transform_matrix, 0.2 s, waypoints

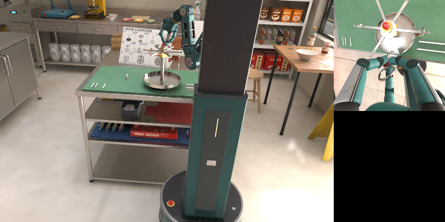R 350 283 1125, 24 20 -95, -39 -88 -28, 2, tips 0 -12 151, 6 3 149, -8 5 150. Base. Camera -1245 185 1558, 87 4 -49, 7 -100 4
matrix: 0.888 -0.392 0.239 0.350 -0.440 -0.876 0.199 0.283 0.131 -0.282 -0.950 1.125; gripper: 0.002; thumb: 0.000 -0.012 0.151; index: 0.006 0.003 0.149; middle: -0.008 0.005 0.150
base: 0.000 0.000 0.000

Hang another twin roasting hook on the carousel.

matrix: 0.906 -0.398 0.144 0.298 -0.406 -0.914 0.024 0.248 0.122 -0.080 -0.989 1.042; gripper: 0.001; thumb: 0.000 -0.004 0.147; index: 0.001 -0.001 0.146; middle: 0.000 -0.002 0.144
